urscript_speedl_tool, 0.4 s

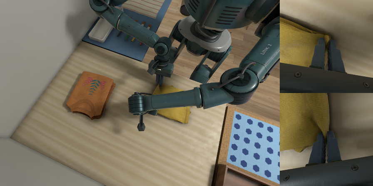R 111 658 323, 4 93 -37, -91 19 37, 5. L 58 659 193, 29 93 22, -91 20 37, 7. Base. Camera 684, 1 93 38, 100 -1 0

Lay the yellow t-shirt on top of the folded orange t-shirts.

speedl(in_tool([0.007, -0.004, -0.021, 0.00, 0.00, 0.01]), a=5) # right
rq_move(255) # right
speedl(in_tool([-0.006, -0.004, -0.022, -0.02, -0.01, 0.01]), a=5) # left
rq_move(242) # left
set_base([0.000, 0.000, 0.000])
